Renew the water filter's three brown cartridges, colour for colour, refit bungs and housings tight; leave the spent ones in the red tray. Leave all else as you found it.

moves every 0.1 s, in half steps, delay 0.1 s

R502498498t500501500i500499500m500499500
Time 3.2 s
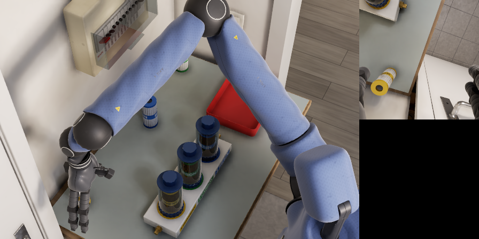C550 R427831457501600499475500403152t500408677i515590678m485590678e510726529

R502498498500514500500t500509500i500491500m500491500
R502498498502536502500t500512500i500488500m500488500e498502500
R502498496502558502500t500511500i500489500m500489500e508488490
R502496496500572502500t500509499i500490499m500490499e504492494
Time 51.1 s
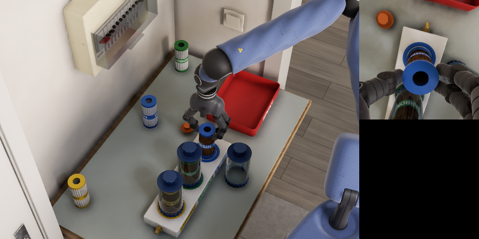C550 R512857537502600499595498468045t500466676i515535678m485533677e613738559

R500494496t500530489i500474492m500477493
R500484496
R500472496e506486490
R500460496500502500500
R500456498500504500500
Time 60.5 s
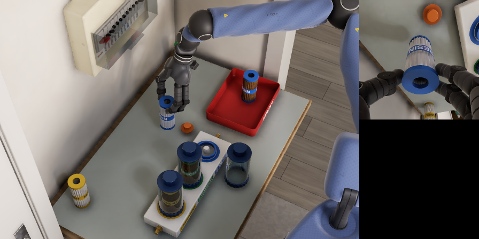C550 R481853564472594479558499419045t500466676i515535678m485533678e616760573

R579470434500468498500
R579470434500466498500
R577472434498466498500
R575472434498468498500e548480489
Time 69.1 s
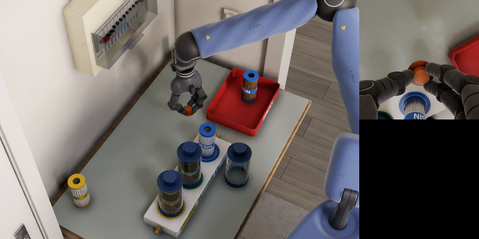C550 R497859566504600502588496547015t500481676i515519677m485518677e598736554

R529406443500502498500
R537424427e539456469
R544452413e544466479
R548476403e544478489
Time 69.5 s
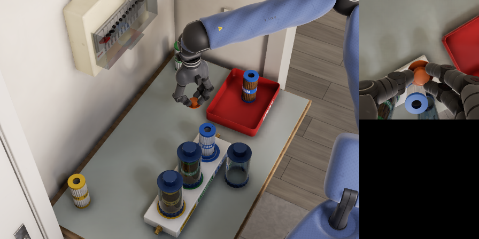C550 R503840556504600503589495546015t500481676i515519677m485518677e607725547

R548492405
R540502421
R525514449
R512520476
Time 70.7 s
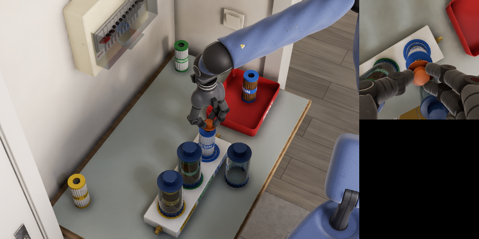C550 R513844536505600502589495546015t500481676i515519677m485518677e613725548

R500522496e496510508
R500522494
R500526496
R500530498
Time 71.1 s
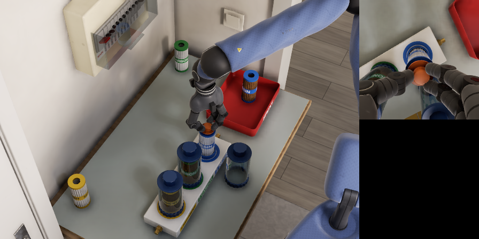C550 R513849536504600503589495546015t500481676i515519677m485518677e612727550

R502526498
R502522498
R502512496
R502502496
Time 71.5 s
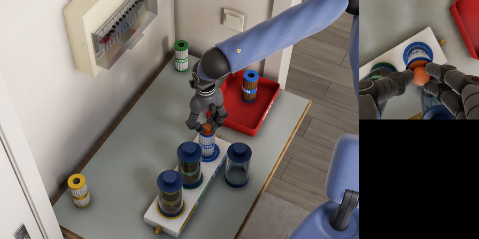C550 R512850536504600503589495546015t500481676i515519677m485518677e611728550

R502500496
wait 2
R500498496
R500496496
R500494496
hold
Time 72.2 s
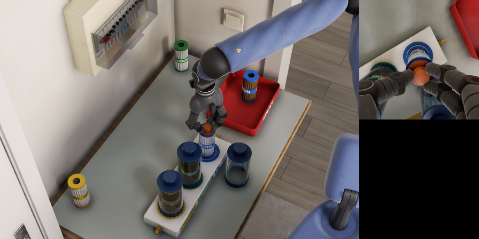C550 R512850536505600502589495546015t500481676i515519677m485518677e612728550

hold
R500496496500498500500t500513495i500490497m500490497
Rt500500499i500499500m500499500
Rt500498500i500501500m500501500
Rt500498500i500503500m500503500
Rt500497500i500504500m500504500
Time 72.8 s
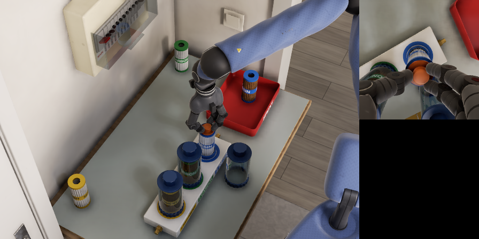C550 R512850536504600502588495547018t500479676i515520678m485519678e612728550

R498494498t500492500i500508500m500509500
R500478498500498500500t500486500i500515500m500515500
R504462494500494500500i500511500m500512500
R518456482502482500500i500506500m500507500
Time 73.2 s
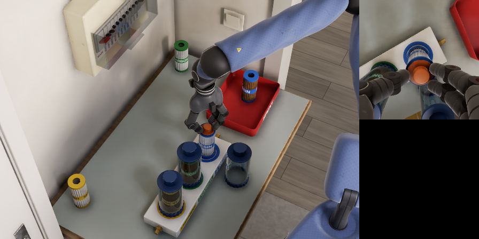C550 R512848536504600502588495547034t500471676i515528678m485528678e612727550

R535464469502472500500e540474481
R555474455500468500500e556476485
R569484445498466500500e564484493
R575492440498466500500e566492497
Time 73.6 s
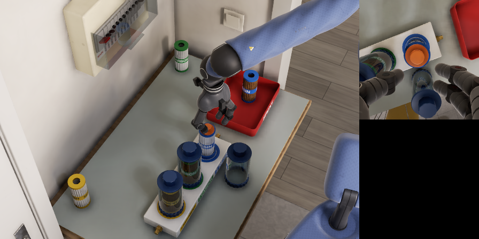C550 R519841531503600504579495562048t500464676i515534678m485534678e620722546

R575498440500466500500e564496497
R569504445500468498500e556500499
R557508453498468498500e546502501
R535516469498466498500
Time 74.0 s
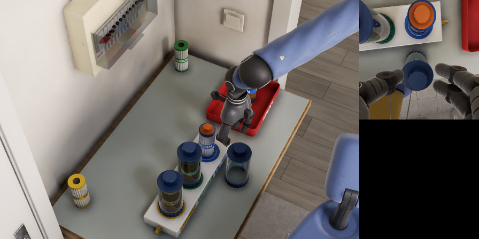C550 R535841519502600505561495579048t500464676i515534678m485534678e634719544

R514522484498468498500
R502518494498480498500
hold
hold
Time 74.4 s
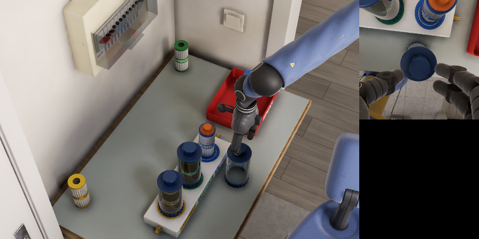C550 R539845515502600504543496590048t500464676i515534678m485534678e636721545

R502496496
hold
hold
R496518496
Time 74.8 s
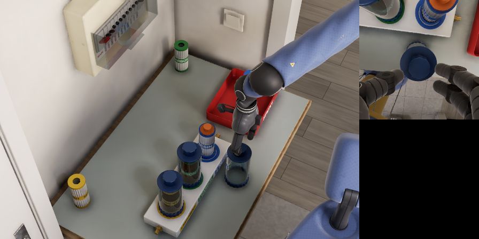C550 R540845515502600504543496590048t500464676i515534678m485534678e636721545

R494536496
R496538496
R500528496
R502512496
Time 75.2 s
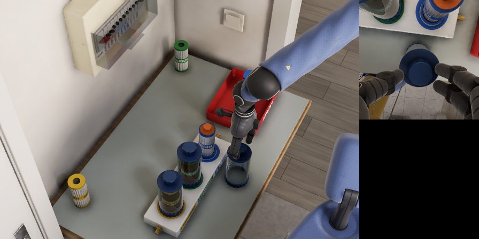C550 R539851515502600503543496590048t500464676i515534678m485534678e633723548

hold
hold
hold
Rt500503500i500496500m500497500
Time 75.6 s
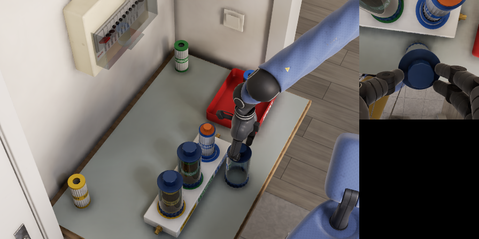C550 R539852515502600504543496590048t500464676i515534678m485534678e632724549

Rt500510500i500490500m500490500
Rt500507499i500495499m500495499
Rt500501500i500498500m500499500
Ri500501500m500496500
Rt500511497i500491498m500492499
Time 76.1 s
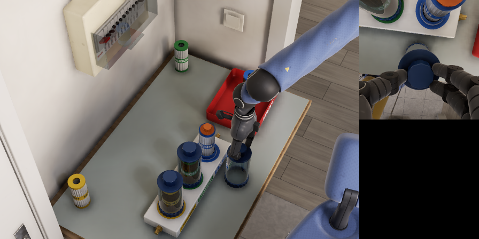C550 R539852515502600504543496590037t500470676i515530678m485529677e632724549

Rt500523492i500482494m500483495
Rt500527490i500478493m500481494
R500494496t500521493i500483495m500485495
R500476496i500482495m500485495e516488488
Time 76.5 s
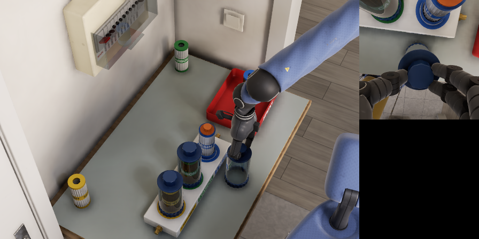C550 R539853515502600504543496590032t500472675i515528677m485526677e632724549

R498450498500498500500
R498420498500496500500
R498400498500494500500t500522492i500481494m500484495e541468463
R494390502502494500500t500525490i500479493m500481493e539460455
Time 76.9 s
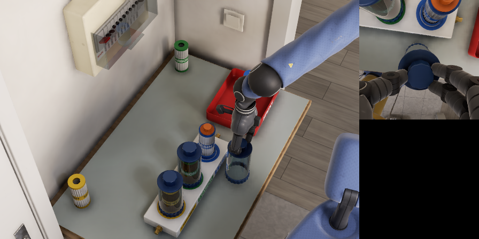C550 R539844515502600503542496591032t500472676i515528678m485526677e637720545

R490388502502494500500t500528488i500476492m500479492e531462451
R482390508500494498500t500529488m500478492e521464454
R476394514500494498500e509464454
R464400525500494498500e493464456
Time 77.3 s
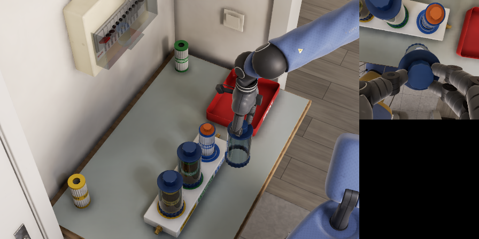C550 R537821517501600504538496592032t500472676i515528678m485525677e643712534

R455412535502494500500e475468458
R437436547502494500500e451476471
R425462558502494498500e434486483
R421484562502494500500e426494494
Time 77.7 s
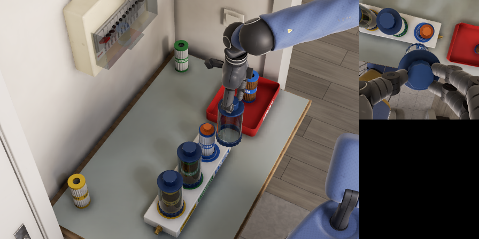C550 R528803524501600504534496594032t500473676i515528678m485525677e638705526

R431498555502494500500e434502499
R457510535502494500500e458506509
R480518514e480510514
R496514502502498502500e496508514
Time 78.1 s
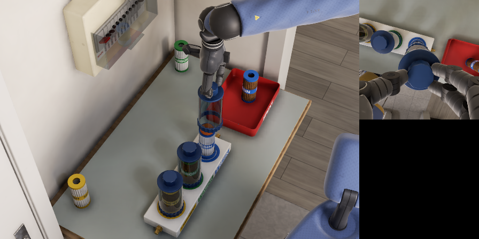C550 R514802536502600503530496595032t500473676i515528678m485525677e625705525

hold
R498498496
hold
hold
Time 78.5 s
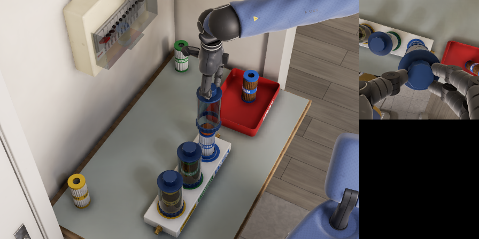C550 R514804537501600504529496596032t500473676i515528678m485525677e624706527

hold
R496522492
R492550490
R492576494
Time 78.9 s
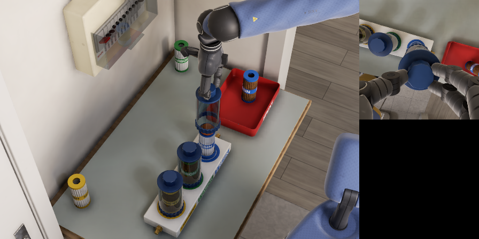C550 R513806537501600504529496596032t500473676i515528678m485525677e624706528

R496586496
R500592496e487540546
R502590496e485538542
R500576494
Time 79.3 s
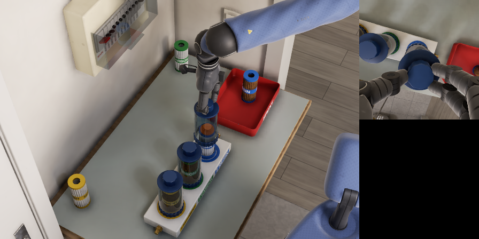C550 R512824536501600504529496596032t500473676i515528678m485525677e620713536

R500558496
R500532496
hold
hold
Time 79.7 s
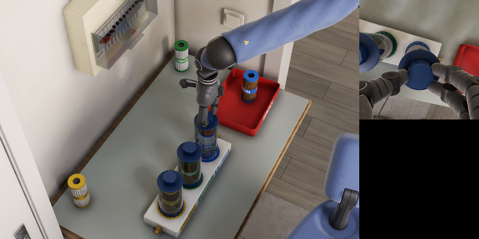C550 R512838536501600504529496596032t500473676i515528678m485525677e617719542

hold
R498496498
hold
hold
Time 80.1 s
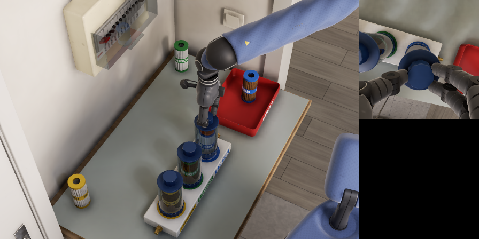C550 R512837536501600504529496596032t500473676i515528678m485525677e617719543

R498496498
hold
hold
hold
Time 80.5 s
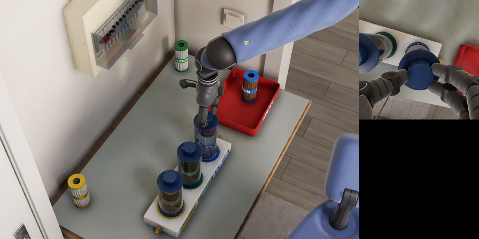C550 R512837536501600504529496596032t500473676i515528678m485525677e617719543

R502504498
R504512500
R504516500
R502512498
R500506496
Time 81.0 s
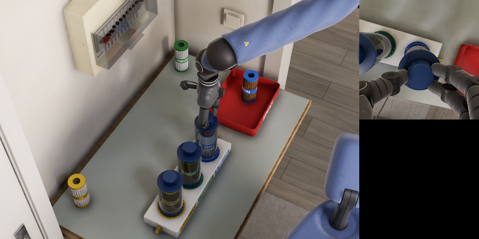C550 R513840537501600504529496596032t500473676i515528678m485525677e617720544

hold
hold
R494502498500540500500
R494502498500582500500e490518516
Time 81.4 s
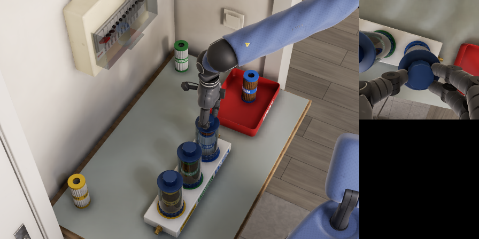C550 R513840536501600504529496596031t500473675i515528678m485525677e617720544

R494502498500602502500
R496504498500604502500e492524522
R496504500500606500500
R498504500500606500500
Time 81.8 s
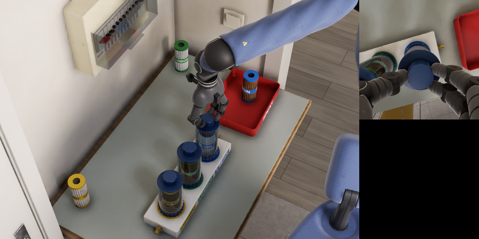C550 R513840536503600503581496559031t500473675i515528678m485525677e616724547

R498504500500606502500e501530528
R498504500500604502500
R500504500500604502500
R500504500498602500500e507532526
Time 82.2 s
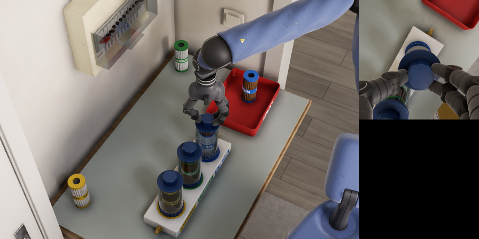C550 R512841537504600500599496487031t500473676i515528678m485525677e615729552

R500504500498600502500
R502504500500600502500
R502504498500600500500i500475491e511530526
R502504498500600500500
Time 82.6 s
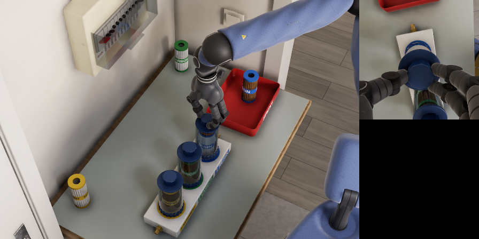C550 R512841537502600497566496425031t500473676i515528677m485525677e617735557

R504504498500600500500e512528524
R504504498500600502500
R504504496500600502500e512526520
R504504496500600500500
